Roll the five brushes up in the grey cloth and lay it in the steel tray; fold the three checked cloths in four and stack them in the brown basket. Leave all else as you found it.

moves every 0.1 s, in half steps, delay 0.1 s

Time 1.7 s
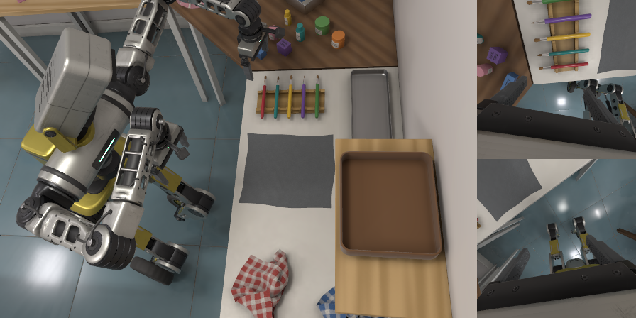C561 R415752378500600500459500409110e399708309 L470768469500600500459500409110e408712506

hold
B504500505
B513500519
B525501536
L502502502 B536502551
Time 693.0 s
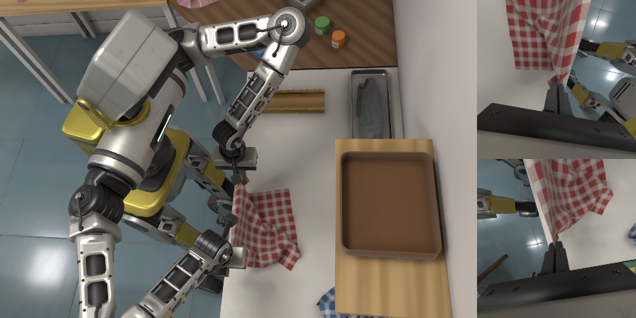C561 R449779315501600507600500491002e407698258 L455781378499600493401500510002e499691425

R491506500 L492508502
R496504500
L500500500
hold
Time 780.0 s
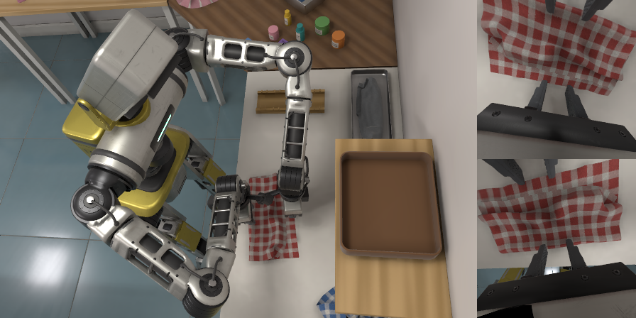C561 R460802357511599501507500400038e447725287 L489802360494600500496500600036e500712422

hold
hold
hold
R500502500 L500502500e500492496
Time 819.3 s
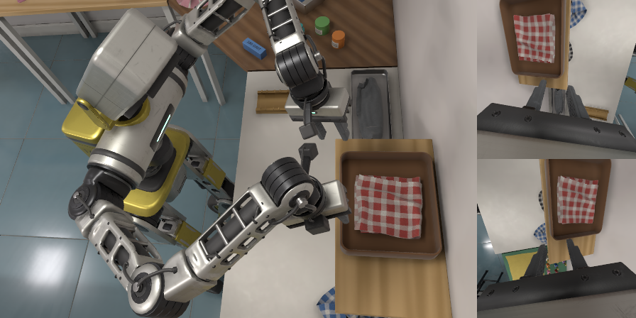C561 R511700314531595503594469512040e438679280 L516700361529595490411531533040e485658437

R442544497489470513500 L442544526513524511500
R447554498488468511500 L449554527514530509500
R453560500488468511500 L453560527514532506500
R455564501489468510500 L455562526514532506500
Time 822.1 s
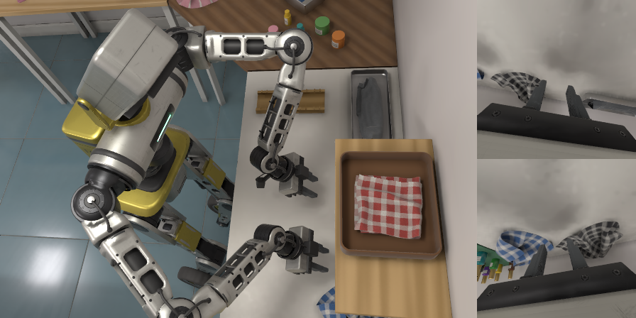C561 R512795319560580492512500599040e434725274 L508794371558582495510500600040e501706427

R513504500 L509504500
L502502499499500498500
hold
hold
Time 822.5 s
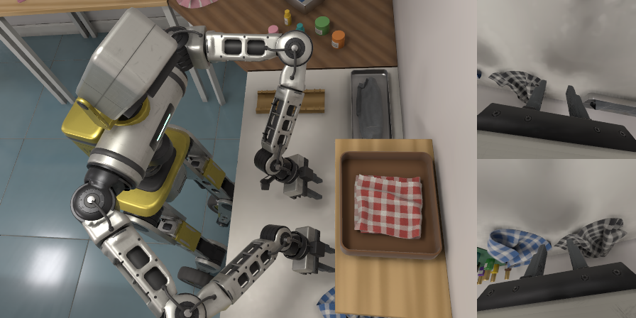C561 R516796319562578492513500599040e435726275 L511795371558581494510500599040e501708428

R504500500
R511500499
R520502499500498500500
R526504498501496502497
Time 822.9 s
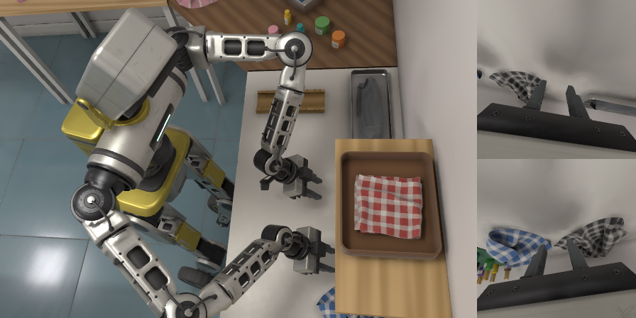C561 R517796319562578492513500599040e436726276 L511795371559581494510500599040e501708428

R534506496
R541506496500496500500
R544506497500494500500
R546506496
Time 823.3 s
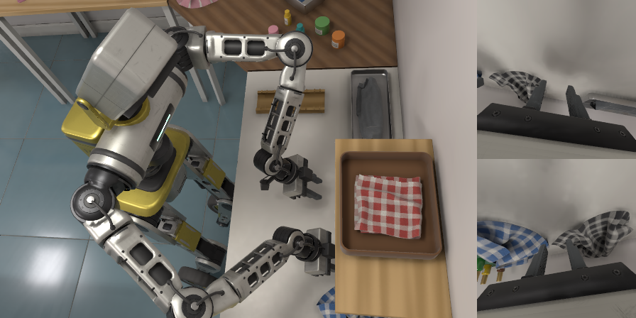C561 R524797318561579494510500599037e439725279 L511795371559581494510500599040e501708428

R543508495500496500500
R537508497
R532508497500498500500
R529510498
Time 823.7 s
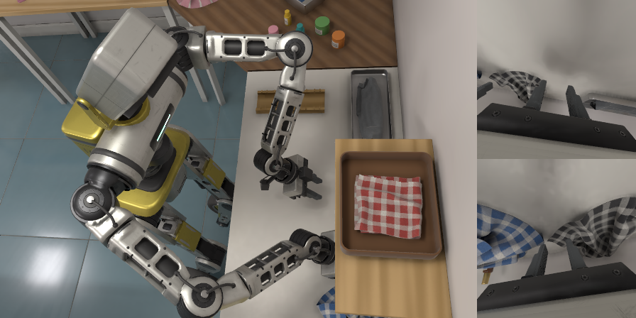C561 R534799317561579496507500600037e445726286 L511795371559581494510500599040e501708428

R524512499
R521512498
R520510499
R519510497
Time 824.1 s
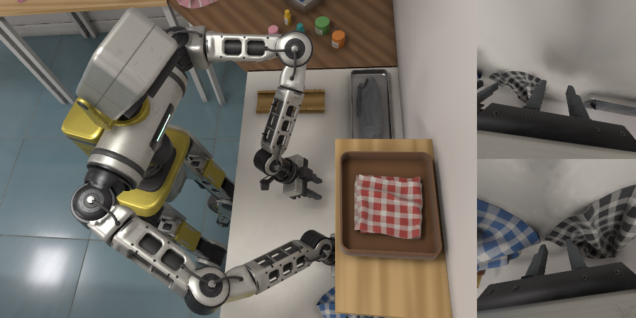C561 R539801317561579496507500600037e447727289 L511795371559581494510500599040e501708428

R517508498
R512506498
R509504500
R506504499
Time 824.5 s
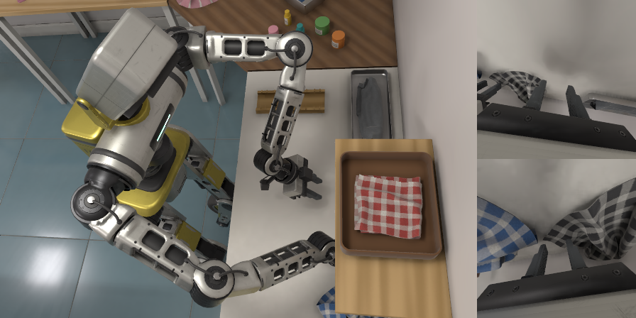C561 R542803317561579496507500600037e449728293 L511795371559581494510500599040e501708428

hold
hold
hold
R502500499
R503502501
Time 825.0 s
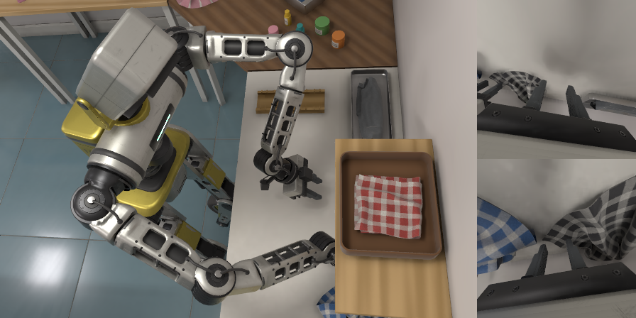C561 R543804316561579496507500600037e450729294 L511795371559581494510500599040e501708428

R504506503500498500500
R504508503
R504506503
R504506503
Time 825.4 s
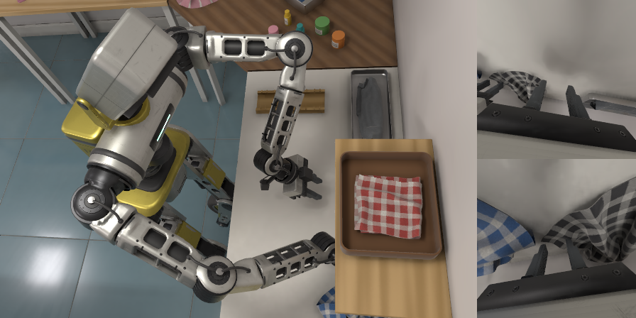C561 R544805317561579496506500600037e450729295 L511795371559581494510500599040e501708428

R504506503499500498500
hold
hold
hold
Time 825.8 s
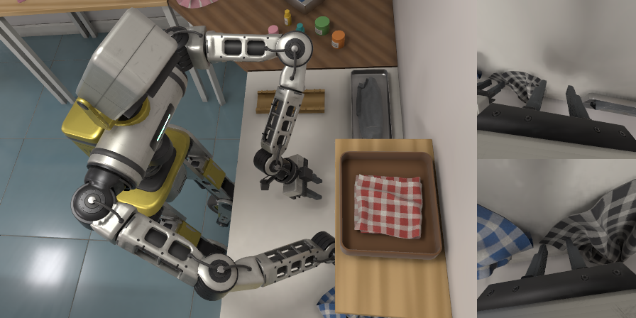C561 R545806317562579496506500600037e450730297 L511795371559581494510500599040e501708428

hold
R502502499
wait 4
R502502499500500500495
hold
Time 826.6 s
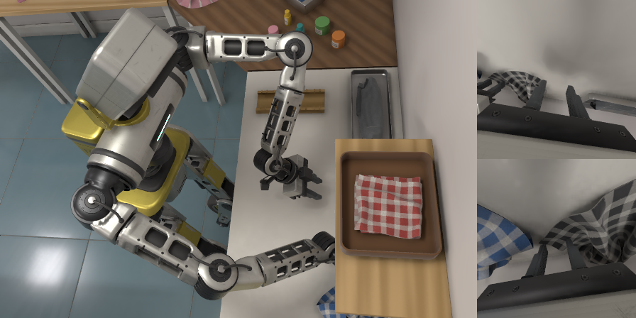C561 R545806317562579496506500600037e450731297 L511795371559581494510500599040e501708428

hold
hold
R501502502500500500497
hold
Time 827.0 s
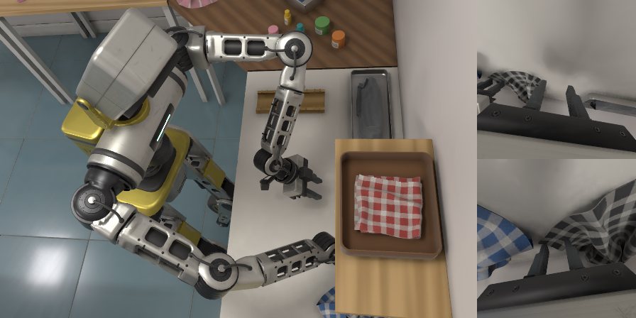C561 R545806317562579496506500600029e451731297 L511795371559581494510500599040e501708428

R500502500500500500496
R502500499
hold
hold
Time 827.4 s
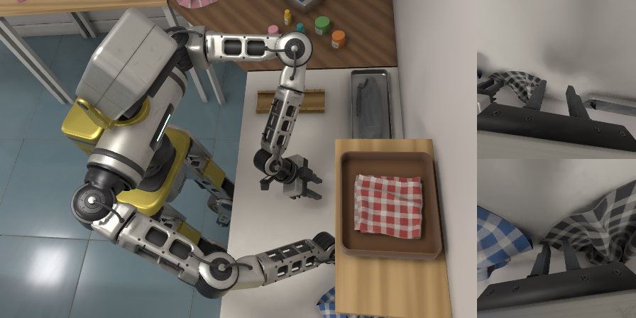C561 R545807317562579496506500600025e451731298 L511795371559581494510500599040e501708428

R502502499500500500496
hold
R501502502
hold
R500502500500500500497
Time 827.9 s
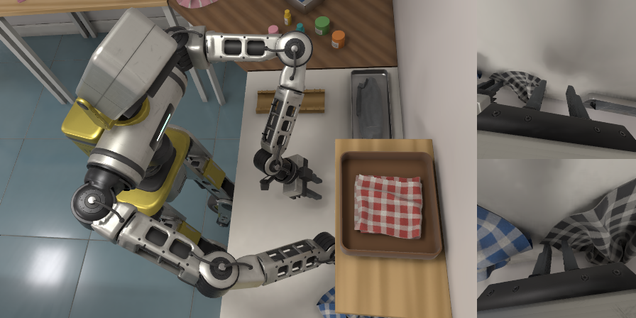C561 R546807317562579496506500600021e451731298 L511795371559581494510500599040e501708428

R500504500
hold
hold
R500504500501500502496
hold
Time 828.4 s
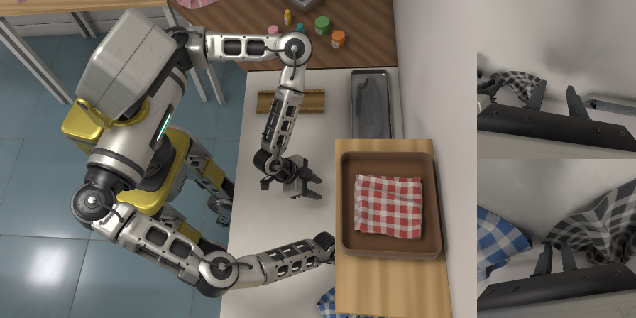C561 R546807317562579496506501600014e451731298 L510795371559581494510500599040e501708428

hold
hold
R501504502500500500497
hold
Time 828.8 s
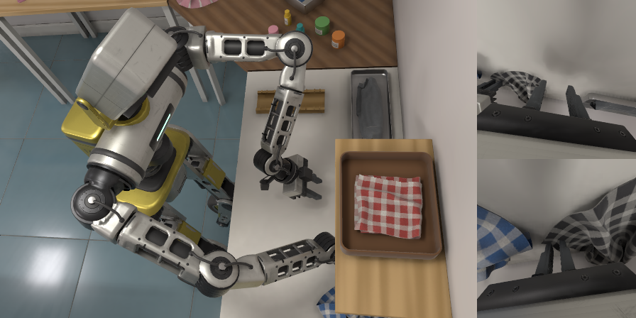C561 R546807317562579496506500600011e451731298 L510795371559581494510500599040e501708428

hold
R500504500
R500504500500498500497
R500504500500500500506
hold
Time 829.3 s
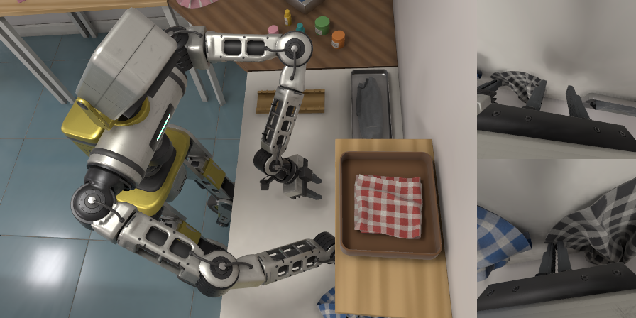C561 R546807317562578496506500600007e451731298 L510795371559581494510500599040e501708428

hold
R500506500501500502495
hold
hold
